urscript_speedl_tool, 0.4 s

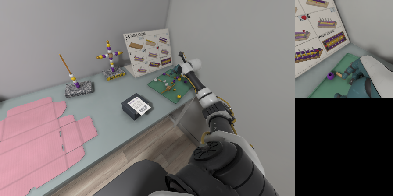R 233 455 692, -56 80 22, 44 5 90, 22, tips 15 21 124, 15 73 125, 6 43 74, -10 40 66, -21 39 60. Base. Head -35 41. Camera 534, 6 75 66, 100 -8 0

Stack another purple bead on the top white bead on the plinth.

speedl(in_tool([-0.152, 0.118, -0.014, -0.17, -0.02, 0.04]), a=5)
rq_move(197)
set_thumb([0.000, 0.000, 0.000])
set_index([0.000, 0.000, 0.000])
set_middle([0.000, 0.000, 0.000])
set_ring([0.000, 0.000, 0.000])
set_little([0.000, 0.000, 0.000])
set_base([0.000, 0.000, 0.000])
set_head([0.00, 0.00])
